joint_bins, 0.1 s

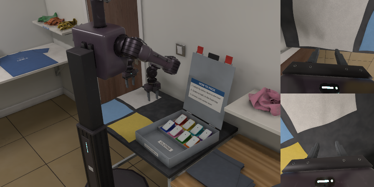R joints 55 17 -88 76 -72 -30 78, 426 -35 74, 0 0 -100, 91 -41 0, 52. L joints 79 38 -121 80 -51 -3 36, 480 248 75, 0 0 -100, -99 13 0, 51. Torso joints 900. Base. Camera -971 -1297 1137, 62 62 -48, 68 -73 -6

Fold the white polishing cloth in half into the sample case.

131 111 125 106 130 133 112 121 124 125 128 122 131 129 126 120 128 128 128 128
